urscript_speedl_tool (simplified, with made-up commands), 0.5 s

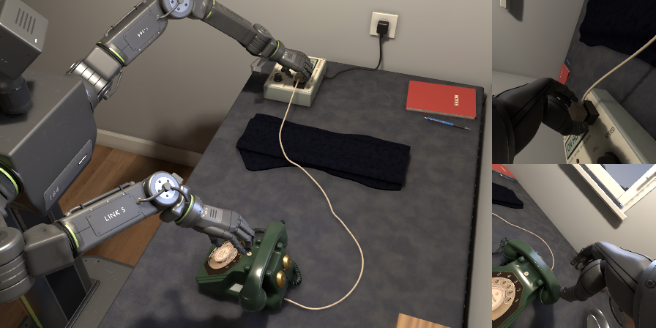R -59 875 670, 21 98 -2, 98 -21 -7, 46, tips 13 10 105, 18 68 105, 3 68 106, -10 69 102, -22 68 94. L 131 1003 1413, 25 89 39, -92 9 39, 38, tips 13 -13 105, 18 -65 106, 3 -62 106, -10 -63 102, -23 -63 92. Camera 1099, -3 70 71, 100 4 0

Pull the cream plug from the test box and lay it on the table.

right: speedl(in_tool([0.000, 0.000, 0.000, 0.00, 0.00, 0.00]), a=5)
right: rq_move(109)
right: set_thumb([0.000, 0.000, 0.000])
right: set_index([0.000, 0.000, 0.000])
right: set_middle([0.000, 0.000, 0.000])
right: set_ring([0.000, 0.000, 0.000])
right: set_little([0.000, 0.000, 0.000])
left: speedl(in_tool([0.000, 0.000, 0.000, 0.00, 0.00, 0.00]), a=5)
left: rq_move(171)
left: set_thumb([0.000, -0.014, 0.000])
left: set_index([0.000, 0.006, 0.000])
left: set_middle([0.000, -0.005, 0.000])
left: set_ring([0.000, 0.016, 0.000])
left: set_little([0.000, 0.016, 0.000])
